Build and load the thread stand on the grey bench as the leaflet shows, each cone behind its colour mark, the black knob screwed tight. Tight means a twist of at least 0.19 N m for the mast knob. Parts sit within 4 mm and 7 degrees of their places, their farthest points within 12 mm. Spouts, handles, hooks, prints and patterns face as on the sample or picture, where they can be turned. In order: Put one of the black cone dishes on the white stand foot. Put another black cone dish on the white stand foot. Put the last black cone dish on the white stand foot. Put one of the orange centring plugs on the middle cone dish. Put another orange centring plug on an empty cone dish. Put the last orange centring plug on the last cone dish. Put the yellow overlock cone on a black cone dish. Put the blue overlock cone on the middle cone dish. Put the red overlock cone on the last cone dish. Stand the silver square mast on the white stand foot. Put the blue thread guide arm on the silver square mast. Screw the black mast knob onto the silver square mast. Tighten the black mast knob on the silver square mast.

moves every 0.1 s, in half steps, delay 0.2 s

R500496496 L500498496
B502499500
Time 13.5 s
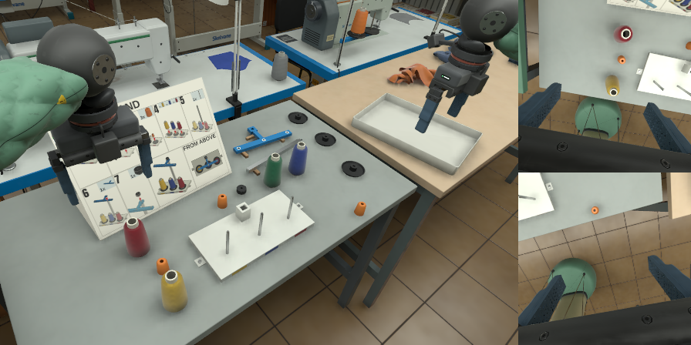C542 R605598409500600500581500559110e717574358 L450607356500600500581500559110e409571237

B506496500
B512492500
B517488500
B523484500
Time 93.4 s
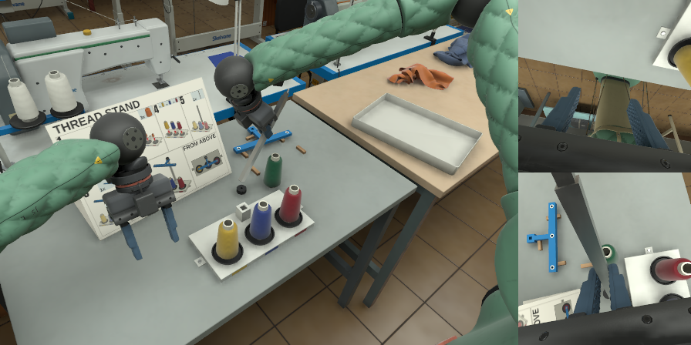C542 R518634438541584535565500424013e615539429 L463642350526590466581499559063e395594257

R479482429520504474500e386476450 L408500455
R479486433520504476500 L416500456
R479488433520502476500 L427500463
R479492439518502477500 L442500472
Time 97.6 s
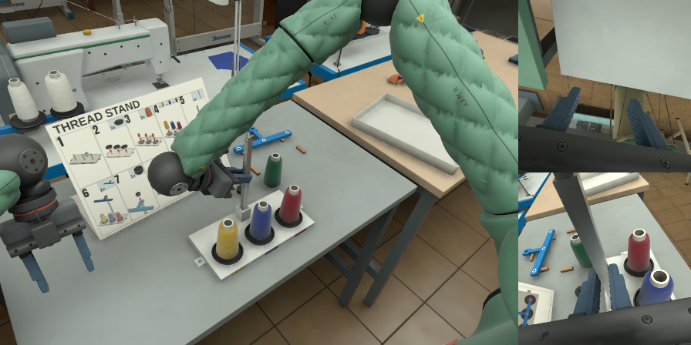C542 R507646409570547554561500421013e559534404 L431643334526590465581500559063e394598230

R504494498498500504500
R504494496
R493490490
R481484485498498502500
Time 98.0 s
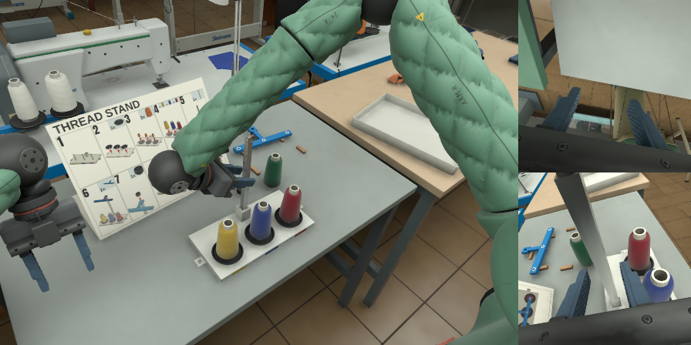C542 R507646409569549553561500421040e561533405 L431643334526590465581500559063e394597229

R460472477494490506500
R446460474493482511500
R439454491489478513500
R445458516487474513500e508496503
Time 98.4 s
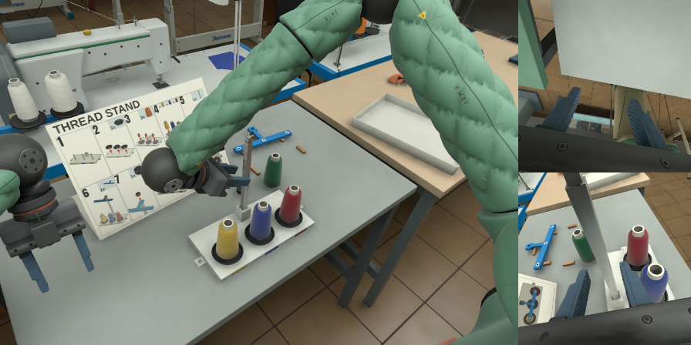C542 R502643407566551554564500423040e560532403 L431643334526590465581500559063e394597229

R466476553485472513500e530502524
R484490577485470513500
R501502590483470513500
R511508591481470511500
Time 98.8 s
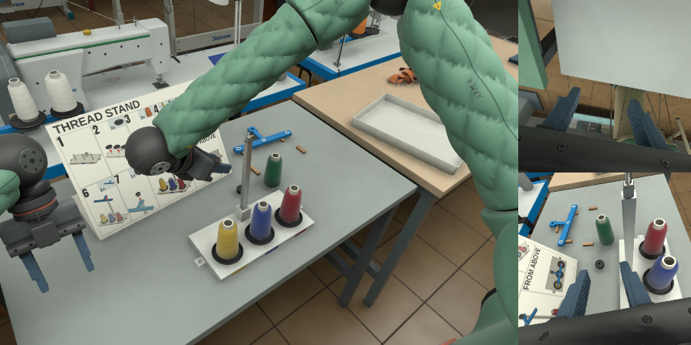C542 R491635410551562560576500435040e565529404 L431643334526590465581500559063e394597230

R517512589481470511500
R518514585483470509500
R520514581481470509500e588566576
R524516582481468507500e594576577
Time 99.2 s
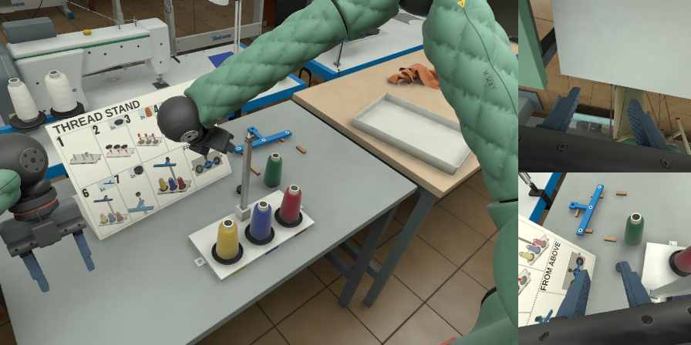C542 R492637429532574560589499454040e583532416 L431643334526590465581500559063e394597229

R529522586479468508500
R526520582480470505500
R526518578480470504500
R526518578480470504500
